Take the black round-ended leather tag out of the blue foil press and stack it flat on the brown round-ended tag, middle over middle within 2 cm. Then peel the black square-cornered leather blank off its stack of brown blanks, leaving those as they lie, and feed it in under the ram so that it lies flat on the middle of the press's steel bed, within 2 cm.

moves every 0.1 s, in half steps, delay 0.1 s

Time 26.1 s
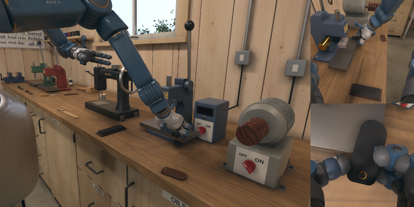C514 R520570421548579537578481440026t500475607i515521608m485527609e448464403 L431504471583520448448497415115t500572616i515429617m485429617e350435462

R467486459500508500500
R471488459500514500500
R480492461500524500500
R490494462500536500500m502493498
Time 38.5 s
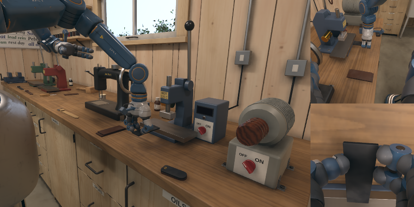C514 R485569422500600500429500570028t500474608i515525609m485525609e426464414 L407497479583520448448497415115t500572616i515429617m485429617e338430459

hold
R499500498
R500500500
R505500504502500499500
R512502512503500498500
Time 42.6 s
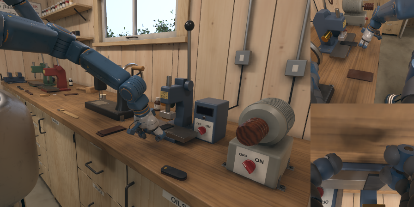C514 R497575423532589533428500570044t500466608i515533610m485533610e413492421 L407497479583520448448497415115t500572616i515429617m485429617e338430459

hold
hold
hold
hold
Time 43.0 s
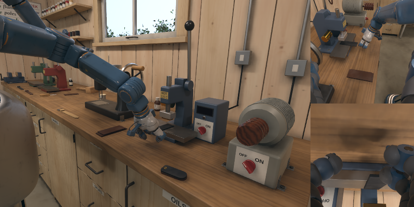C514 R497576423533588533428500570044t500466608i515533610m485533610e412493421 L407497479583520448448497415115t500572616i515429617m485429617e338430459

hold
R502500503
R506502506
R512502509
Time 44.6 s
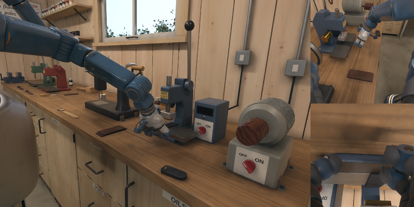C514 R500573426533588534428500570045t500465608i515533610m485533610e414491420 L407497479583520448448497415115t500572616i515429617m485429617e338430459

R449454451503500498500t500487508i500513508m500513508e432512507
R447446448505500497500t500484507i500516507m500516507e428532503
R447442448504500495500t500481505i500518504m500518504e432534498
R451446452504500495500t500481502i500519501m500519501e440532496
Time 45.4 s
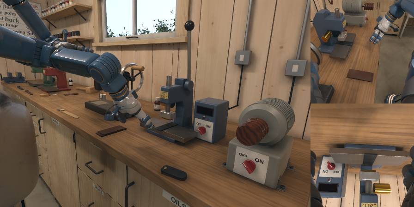C514 R482554408538584539428500570115t500430616i515568618m485568618e392499420 L407497479583520448448497415115t500572616i515429617m485429617e338430459

R498498497i500503500m500503500
hold
hold
hold
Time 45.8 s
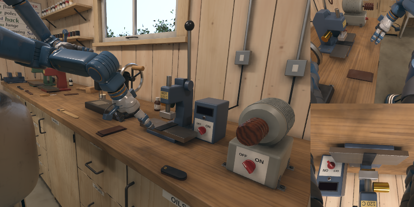C514 R482554408538584539428500569115t500428616i515571617m485571617e392500420 L407497479583520448448497415115t500572616i515429617m485429617e338430459

Ri500499500m500499500
hold
hold
hold
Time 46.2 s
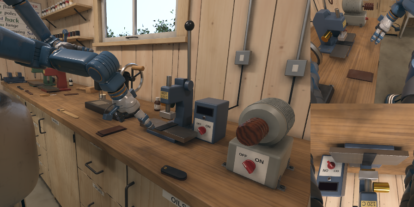C514 R482554408538584539428500569115t500428616i515570618m485570618e392500420 L407497479583520448448497415115t500572616i515429617m485429617e338430459

hold
hold
hold
hold
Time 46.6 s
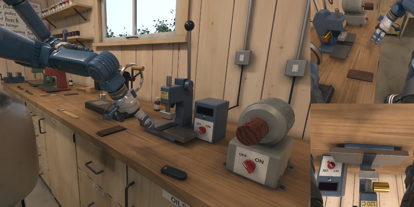C514 R482554408538584539428500569115t500428616i515570617m485570617e392500420 L407497479583520448448497415115t500572616i515429617m485429617e338430459

done
